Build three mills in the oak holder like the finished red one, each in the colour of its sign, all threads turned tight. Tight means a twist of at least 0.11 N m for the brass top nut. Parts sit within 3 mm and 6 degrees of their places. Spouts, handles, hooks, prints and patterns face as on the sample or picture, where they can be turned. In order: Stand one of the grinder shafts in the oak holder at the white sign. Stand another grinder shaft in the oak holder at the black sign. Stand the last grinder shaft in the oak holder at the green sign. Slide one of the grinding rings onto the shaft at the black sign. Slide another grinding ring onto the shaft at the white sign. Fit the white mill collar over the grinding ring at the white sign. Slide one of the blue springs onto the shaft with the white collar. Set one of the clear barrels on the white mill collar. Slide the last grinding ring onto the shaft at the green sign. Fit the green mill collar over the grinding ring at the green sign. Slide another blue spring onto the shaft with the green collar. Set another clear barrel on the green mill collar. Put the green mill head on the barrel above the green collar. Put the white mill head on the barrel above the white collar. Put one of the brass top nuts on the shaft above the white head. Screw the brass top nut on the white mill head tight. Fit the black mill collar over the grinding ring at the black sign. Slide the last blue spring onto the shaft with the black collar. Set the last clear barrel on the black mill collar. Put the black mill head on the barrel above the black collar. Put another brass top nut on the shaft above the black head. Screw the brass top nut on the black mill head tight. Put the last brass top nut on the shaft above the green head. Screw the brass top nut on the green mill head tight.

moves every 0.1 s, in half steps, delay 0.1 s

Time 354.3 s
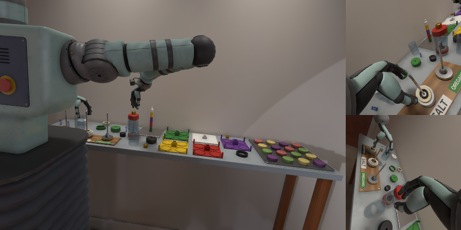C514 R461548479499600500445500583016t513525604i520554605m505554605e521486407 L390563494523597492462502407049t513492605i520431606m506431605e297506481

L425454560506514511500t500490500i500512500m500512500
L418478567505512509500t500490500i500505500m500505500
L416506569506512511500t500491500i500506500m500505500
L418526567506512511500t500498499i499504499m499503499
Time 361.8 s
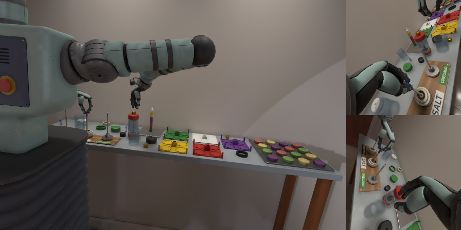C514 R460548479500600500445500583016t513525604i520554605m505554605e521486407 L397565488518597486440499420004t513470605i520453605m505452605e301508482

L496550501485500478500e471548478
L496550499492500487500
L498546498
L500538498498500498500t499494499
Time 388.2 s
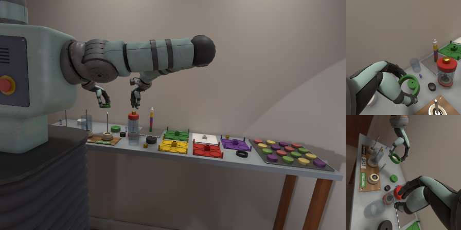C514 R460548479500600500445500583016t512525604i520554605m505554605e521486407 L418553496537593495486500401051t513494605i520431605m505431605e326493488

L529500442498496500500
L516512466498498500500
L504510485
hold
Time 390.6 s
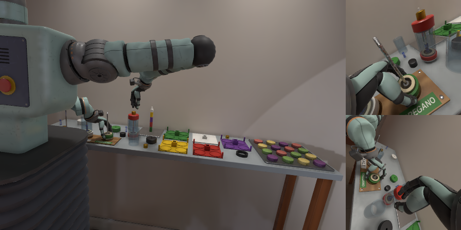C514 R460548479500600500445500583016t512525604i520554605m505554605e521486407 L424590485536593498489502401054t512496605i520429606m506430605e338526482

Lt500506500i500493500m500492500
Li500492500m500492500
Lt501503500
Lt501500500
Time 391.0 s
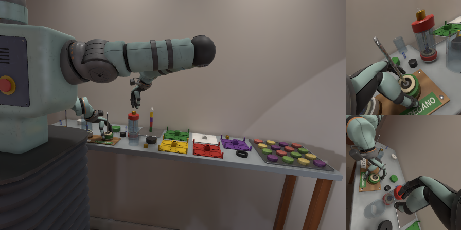C514 R460548479500600500445500583016t512525604i520554605m505554605e521486407 L424590485536593498489502401066t512501605i520422606m506422605e338526482

Lm499499500
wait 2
L498482498
L498464498500502502500
L496446501501502504500
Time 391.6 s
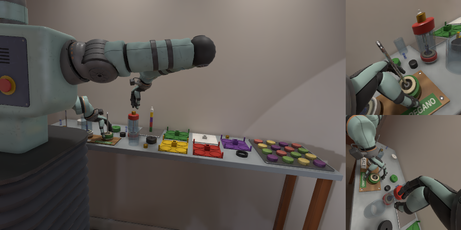C514 R460548479499600500445500583016t513525604i520554605m505554605e521486407 L424587485535594498489502401067t513501605i520421606m505421605e338525483

L494430501501502506500t500498500i500502500m500503500e498452516
L488412504501504506500t500492500i500507500m500508500e494434519
L479402509501504508500t500489500i500511500m500512500e482426518
L464402517501504508500t500489500i500511500m500512500e468422516
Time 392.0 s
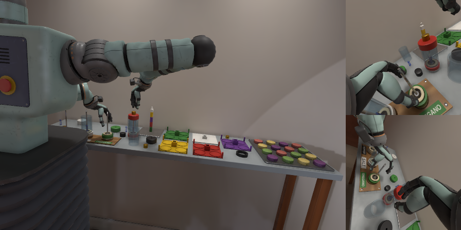C514 R460548479499600500445500583016t513525604i520554605m505554605e521486407 L421568487530595498486502401055t513495605i520427606m505428605e335511487

L449410525501504508500t500489500i500511500m500512500
L434424533501504508500t500490500i500512500m500511500
L423442540501504510500t500490500i500505500m500505500
L413464544501504510500t500497500i500506500m500505500
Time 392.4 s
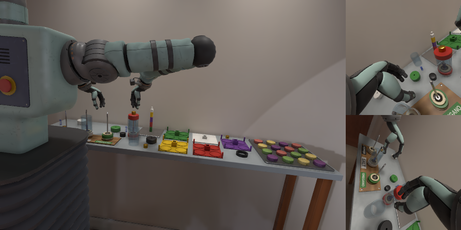C514 R460548479499600500445500583016t512525604i520554605m505554605e521486407 L410553493525597498483502401033t513484605i520439606m505440605e326499488

L407480546501504508500t500496500
L406496549501504508500t500499499
L406508549501504510500t500493499i499505499m500504499
L407520546501502510500t500499500i500501500m500501500
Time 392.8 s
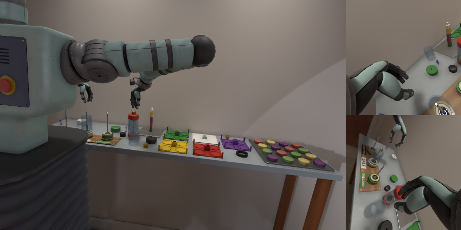C514 R460548479499600500445500583016t513525604i520554605m505554605e521486407 L390551504519598498480502402025t513480604i520443606m505443605e305495484

L409526546501502510500t500499500m500499500
L411532546501504510500i500498500
L413538544501504508500e449506468
L415542543501504508500
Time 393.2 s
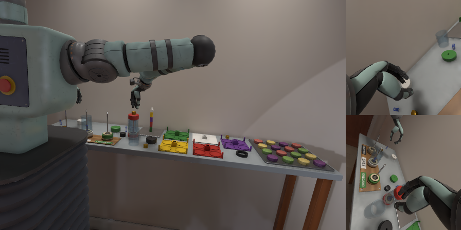C514 R460548479499600500445500583016t512525604i520554605m505554605e521486407 L368559516511599498477501403023t513478604i520443605m505443605e287496475

L417546541503504508500
L419550541503504510500
L423554540501504510500
L428558536501502508500
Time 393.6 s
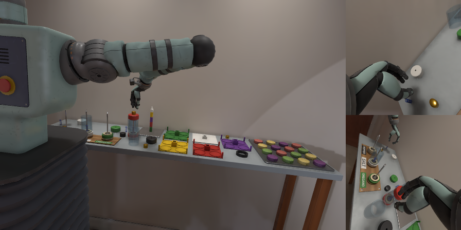C514 R460548479500600500445500583016t513525604i520554605m505554605e521486407 L352569524505600499474500403023t513478604i520443605m505443605e281499471

L435556531503502508500
L454548522503502506500
L475536511501502504500
L488518504
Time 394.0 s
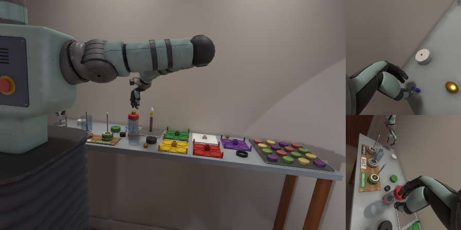C514 R460548479500600500445500583016t513525604i520554605m505554605e521486407 L339582531500600499472500404023t513478604i520443605m505443605e279505469

hold
hold
hold
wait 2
L502512498
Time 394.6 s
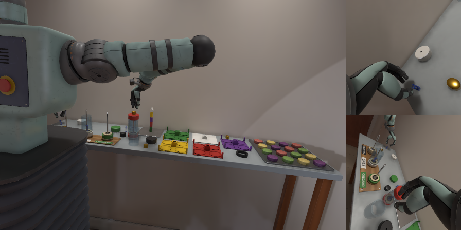C514 R460548479500600500445500583016t513525604i520554605m505554605e521486407 L339582531500600500472500404023t513478604i520443605m505443605e279505468

L504526497e511516507
L504532497e513518508
L502530498
L500518498
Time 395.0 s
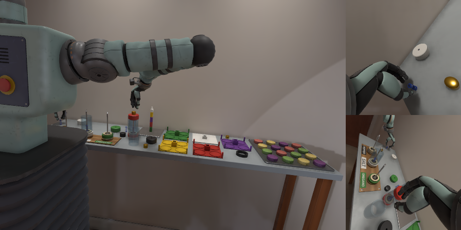C514 R460548479500600500445500583016t513525604i520554605m505554605e521486407 L340589531500600499472499404023t513478604i520443605m505443605e281509470

hold
hold
Lt500498500i500502500m500503500
Lt500496500i500505500m500505500
Lm500505500
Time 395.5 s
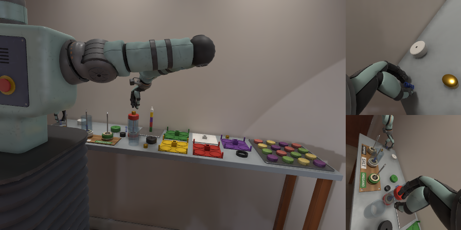C514 R460548479500600500445500583016t513525604i520554605m505554605e521486407 L340590531500600500472500404022t513478604i520443605m505443605e281509470

Lt500496500i500505500m500505500
Lt500497500i500505500m500505500
Lt500497500i500505500m500505500
Lt500497500i500505500m500505500
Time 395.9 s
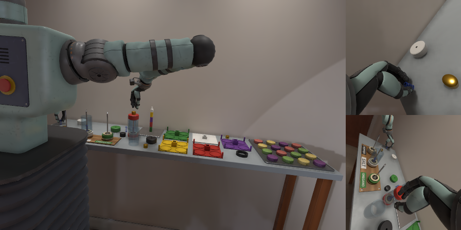C514 R460548479500600500445500583016t513525604i520554605m505554605e521486407 L340590531500600500472500404011t513473604i520450605m505450605e281509470

Lt500497500i500505500m500505500
Lt499500500i500505500m500506500
Lt500499499i500501499m500501499
Lt500495499i499501499m500501499
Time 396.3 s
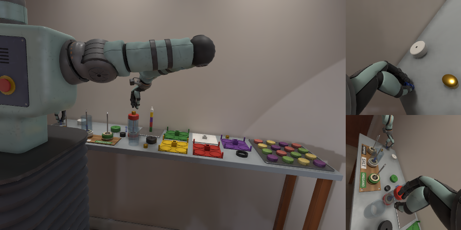C514 R460548479500600500445500583016t513525604i520554605m505554605e521486407 L340590531500600500472500404006t513473605i520454606m505454606e281509470

hold
Lt501494499i500502500m500502499
hold
hold
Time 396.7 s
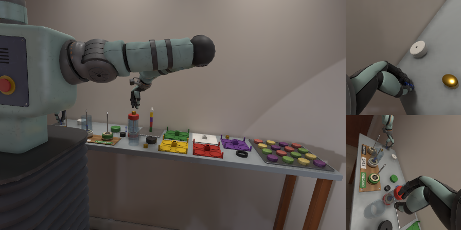C514 R460548479500600500445500583016t512525604i520554605m505554605e521486407 L340590531500600500472500404006t513472604i520453606m505453606e281509470

hold
L500484498
L503470496
L521460487500504500500
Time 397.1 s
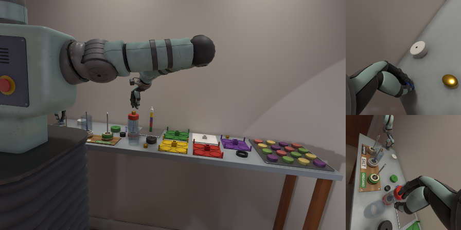C514 R460548479500600500445500583016t512525604i520554605m505554605e521486407 L340589531500600500472500404005t513471604i521454606m505453606e281509470

L543456476500506500500
L564452463500508500500
L577448458500510500500
L583450455500510500500
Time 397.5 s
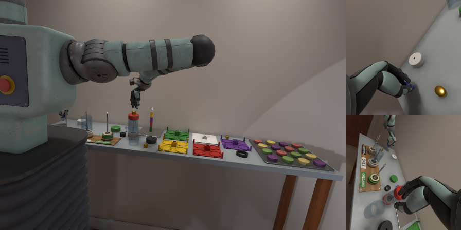C514 R460548479500600500445500583016t513525604i520554605m505554605e521486407 L349580526500600500468500405005t513471604i521454606m505453606e282505471

L583452453500510500500e536484528
L583452453500510500500e544484530
L585454453500510500500e549484532
L587454452500512500500
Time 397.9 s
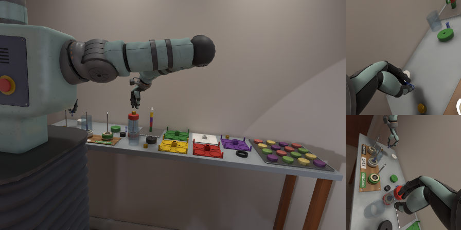C514 R460548479500600500445500583016t512525604i520554605m505554605e521486407 L367570516500600500461500408005t513471604i521454606m505453606e289502476

L585456453500512500500
L585456453500510498500
L585458453500510498500
L587460452500510500500
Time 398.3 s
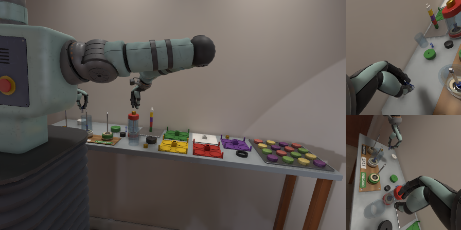C514 R460548479500600500445500583016t513525604i520554605m505554605e521486407 L388559505500600500453500412005t513471604i521454606m505453606e306498485

L587462452500510500500
L586462450498510498500
L586464450498510498500
L583472453500510500500
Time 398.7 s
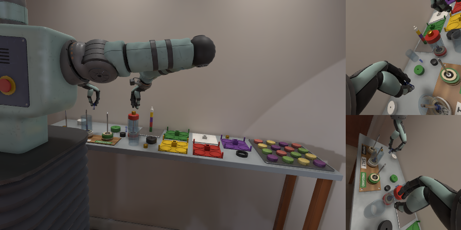C514 R460548479500600500445500583016t513525604i520554605m505554605e521486407 L406553496500600500447500415005t513471604i521454606m505453606e320495488

L577478456502510500500
L558492466500508498500
L535504477
L515504488500502498500
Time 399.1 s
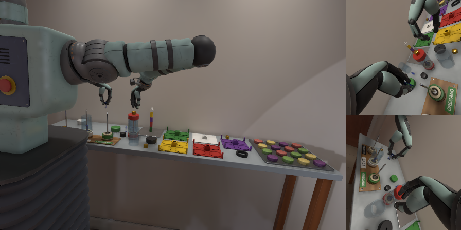C514 R461548479500600500445500583016t512525604i520554605m505554605e521486407 L422549487499600500441499419005t513471604i521454606m505453606e337492488

hold
hold
hold
L497504496503500496500
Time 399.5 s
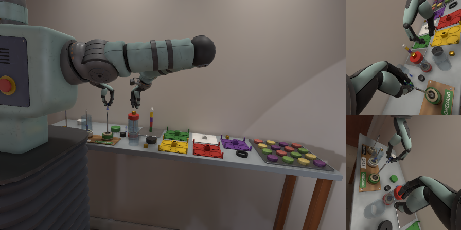C514 R460548479500600500445500583016t513525604i520554605m505554605e521486407 L425550486500600500441500420005t513471604i521454606m505453606e339493488

L499512494505500493500
L497514494
L497514496
L498512498
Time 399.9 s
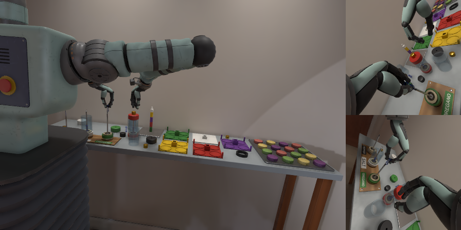C514 R460548479500600500445500583016t513525604i520554605m505554605e521486407 L425553485503600502441503420005t513471604i521454606m505453606e339496488

L498510498
hold
L498500498
hold
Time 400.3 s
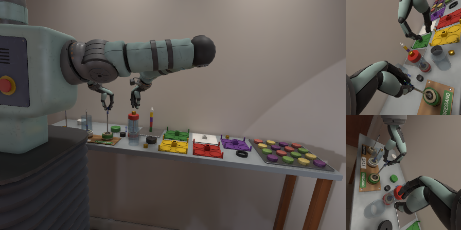C514 R460548479500600500445500583016t513525604i520554605m505554605e521486407 L425555485503600502441503420005t513471604i521454606m505453606e339497488

hold
L496510499493500493500
L494524501488500483500e468532502
L492536501483500478500e460550499
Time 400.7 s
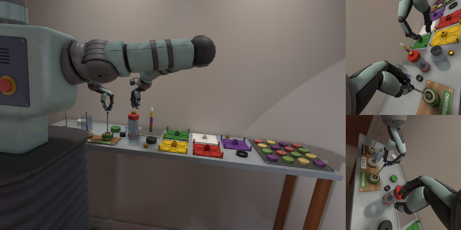C514 R461548479499600500445500583016t512525604i520554605m505554605e521486407 L425557485507600498441502419005t513471604i521454606m505453606e336501488

L492544501479500475500
L494548501476502473500t499496499i499503499
L494548503479502475500
L496550501485500482500
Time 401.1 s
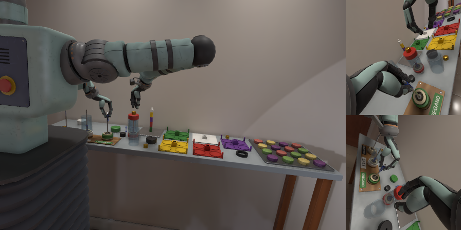C514 R460548479500600500445500583016t513525604i520554605m505554605e521486407 L424566485523596484441501420005t513472604i520454606m505454606e328512487

L496552499492500489500
L498544498
L498534498
L498524498
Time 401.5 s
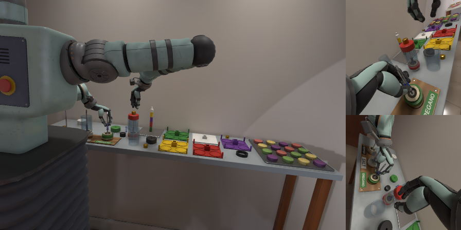C514 R460548479500600500445500583016t513525604i520554605m505554605e521486407 L424577485531592477440500420005t513472605i520455606m505454606e323523484

L498516498t500497499i499501499m500502499
L498506498t500499500i500501500m500501500
Lt500501500i500499500m500499500
Lt500501500i500499500m500498500
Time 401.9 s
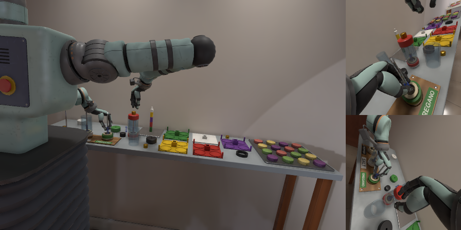C514 R460548479500600500445500583016t512525604i520554605m505554605e521486407 L424581485531592477440500420006t513473605i520454606m505454606e323526483

Lt500502500i500498500m500497500
Lt500502500i500497500m500497500
Lt500505500i500493500m500493500
Lt500506500i500490500m500492500
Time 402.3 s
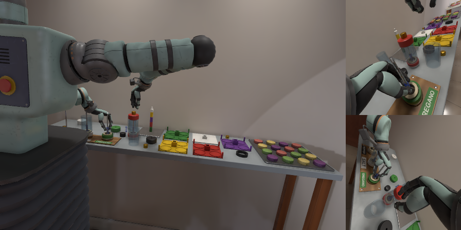C514 R460548479499600500445500583016t513525604i520554605m505554605e521486407 L424581485531592477440500420013t513475605i520451606m505449605e323526483

Lt500503500
Li500495500
hold
hold
hold
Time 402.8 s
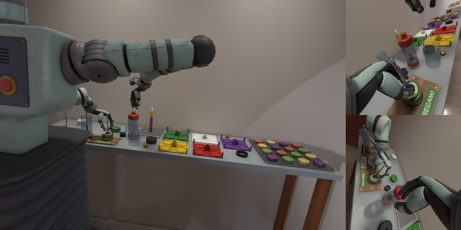C514 R460548479500600500445500583016t513525604i520554605m505554605e521486407 L424581485531592477440500420023t513478605i520443606m505443606e323526483

hold
R497502496500494500500t500494500i500506500m500506500 L498484498
R495508495502488500500t500488500i500511500m500511500 L496468499
R495520495502480500500t500484500i500516500m500516500 L486450504502500502500e492454513
R495532495500472498500t500482500i500518500m500518500 L473434510505502505500e482432518
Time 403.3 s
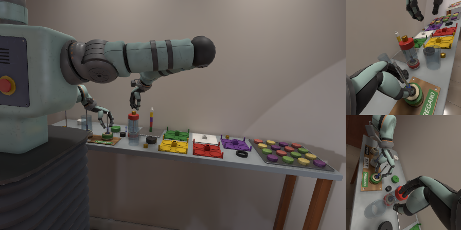C514 R460551478500600501438499578035t512516604i520563605m505563605e521487407 L423575486531593478440501420023t513478605i520443606m505443606e322521484

R497540496500468498500t500485500i500515500m500515500 L453424512505504507500e464426515
R496544497500468500500 L437420512505506509500
R496544497500476500500 L423426512507506509500
R497544496500484500500 L412436509507506509500
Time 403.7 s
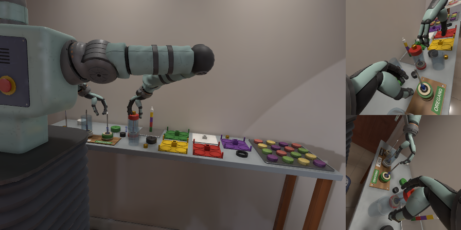C514 R460561478500600500422500563064t512501605i520578605m505578605e521493410 L411559489524595482438501422023t513478605i520443606m505443606e311505486

R497542496500492500500 L406444508507506509500
R498534498 L402450507507504509500
R500518498 L400458505507504509500
L398466503507506509500
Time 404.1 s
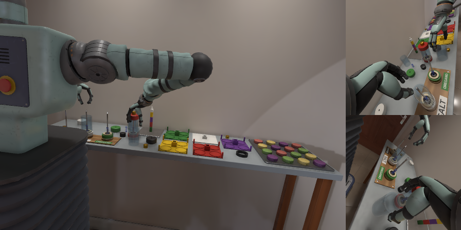C514 R460569478499600500420500560065t512501604i520578605m505578605e521498412 L390549491518597487435502424023t513478605i520443606m505443606e293493479

L396472504508506511500
L394476504508506511500
L393482502507506509500
L393488502505504509500
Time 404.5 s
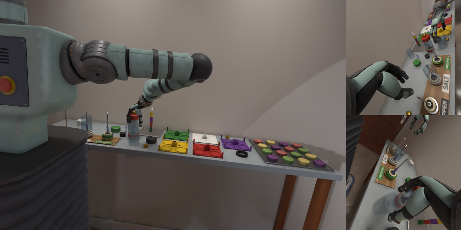C514 R460569478500600500420500560065t512501604i520578605m505578605e521498412 L370544492511599492432502427023t513478605i520443606m505443606e279486468

L391494502506504511500
L391498500508506511500
L397506499507506509500
L407514500507504509500
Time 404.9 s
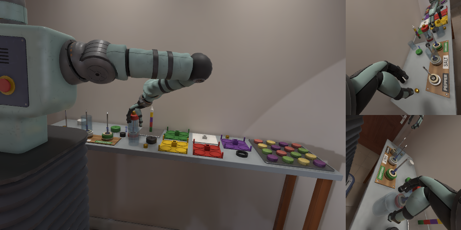C514 R460569478500600500420500560065t512501604i520578605m505578605e521498412 L344544493504600497429501430023t513478605i520443606m505443606e263480444

L433520499505502507500
L460522499503502506500
L482514500
hold
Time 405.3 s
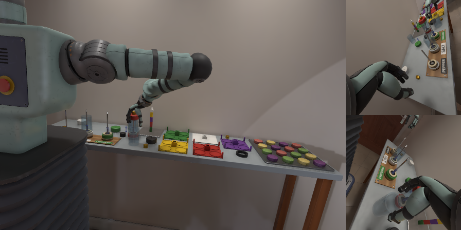C514 R460569478500600500420500560065t512501604i520578605m505578605e521498412 L333548493500600500428500431023t513478605i520443606m505443606e260480437

R500498498
hold
hold
hold
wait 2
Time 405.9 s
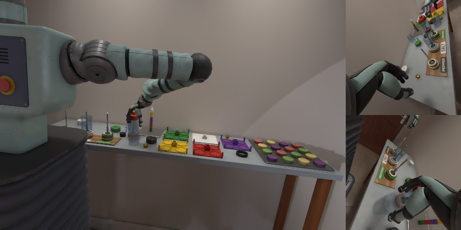C514 R460569478500600500420500560065t512501604i520578605m505578605e521498412 L333548493500600500428500431023t513478605i520443606m505443606e260480437

L502496498
hold
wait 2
R500514498
R500532500
